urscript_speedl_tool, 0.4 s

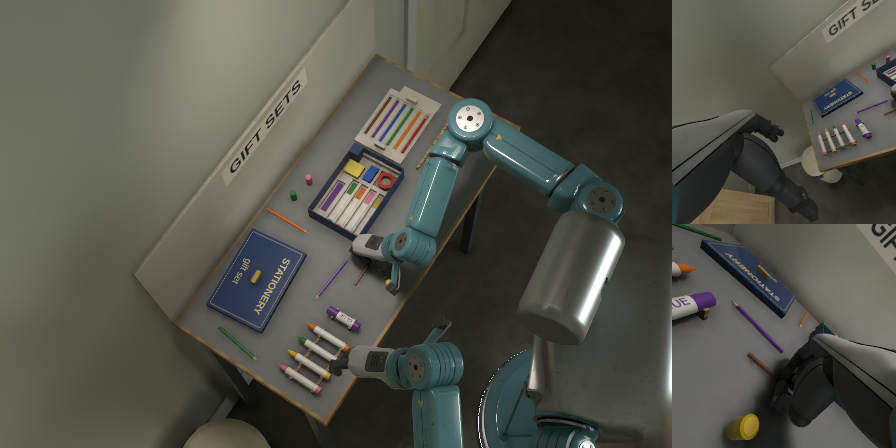R -45 1803 706, 0 100 0, -83 0 55, 0, tips 17 37 107, 19 54 108, 6 43 74. L -35 1474 371, 0 100 0, 97 0 -23, 96, tips 15 12 123, 21 -106 124, 4 -106 125. Base. Camera 1799, -6 91 41, 100 7 0

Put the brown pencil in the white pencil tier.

speedl(in_tool([0.000, 0.001, -0.025, 0.00, 0.00, 0.00]), a=5) # right
rq_move(255) # right
set_thumb([0.002, 0.006, -0.002]) # right
set_index([0.002, -0.006, -0.003]) # right
set_middle([0.001, 0.000, -0.014]) # right
speedl(in_tool([0.000, 0.000, 0.000, 0.00, 0.00, 0.00]), a=5) # left
rq_move(0) # left
set_thumb([0.000, 0.000, 0.000]) # left
set_index([0.000, 0.000, 0.000]) # left
set_middle([0.000, 0.000, 0.000]) # left
set_base([0.000, 0.000, 0.000])
